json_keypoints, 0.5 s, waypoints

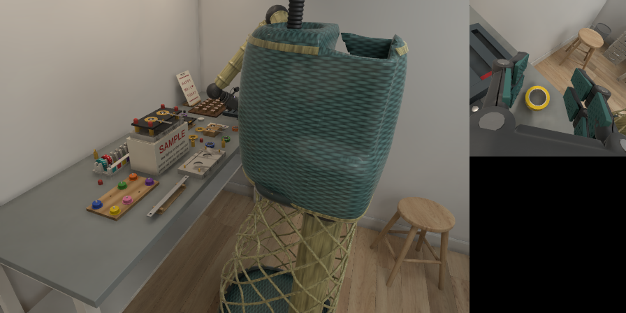R 427 -612 934, -68 -49 -54, -58 81 0, 62. Base. Camera -203 945 1575, 36 -79 -49, -91 -42 2
{"arm": {"points": [508.4, -553.1, 999.2, 450.7, -645.6, 934.4, 402.6, -578.9, 934.2]}, "base": [0.0, 0.0, 0.000]}

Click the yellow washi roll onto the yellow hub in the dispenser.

{"arm": {"points": [508.4, -555.6, 946.7, 450.4, -648.4, 882.6, 402.3, -581.6, 882.3]}}
